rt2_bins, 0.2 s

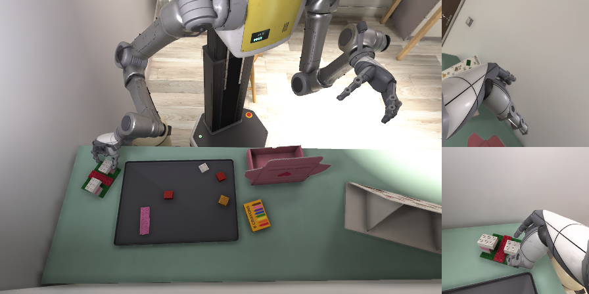R 181 -692 92, 32 -41 -86, -80 -60 -2, 30, tips 13 19 134, 17 82 136, 7 47 79, -11 44 70. L 525 15 440, 47 -86 -20, -88 -46 -10, 104, tips 9 10 133, 25 -112 135, 6 -113 135, -11 -113 131. Base. Camera 677 -520 943, -38 25 -89, 47 88 5

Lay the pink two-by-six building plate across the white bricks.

0 128 128 128 128 128 128 184 128 129 128 128 128 128 128 128 128 128 127 129 128 128 128 128 128 128 0 128 128 128 128 128 128 128 128 128 128 128 128 128 128 128
